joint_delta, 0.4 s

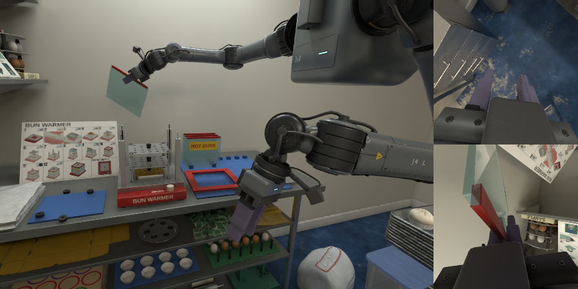R joints 70 66 -69 83 -30 -48 -93, 700 -581 486, 75 -51 -42, 41 86 -30, 8. L joints -33 4 3 137 -37 -82 -9, 296 224 208, 34 0 -94, -67 -70 -25, 42. Torso joints 664. Base. Camera 402 621 482, -12 -96 -25, -99 11 5

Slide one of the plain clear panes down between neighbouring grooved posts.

R470253724356305192748492 L500499501500500500499500 B500500500
